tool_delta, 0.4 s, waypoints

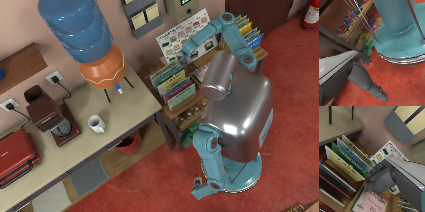R -75 1341 1017, 11 98 -17, -54 20 82, 20, tips 15 29 124, 22 66 128, 4 63 127. L -44 1921 385, 1 99 -14, 7 -14 -99, 96, tips 15 12 123, 21 -106 124, 4 -106 125. Base. Camera 2327, -15 87 48, 99 17 0

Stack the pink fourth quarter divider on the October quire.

R531485513485500500489t500505500i499492497m500495498 L500500500t500500500 B500500500
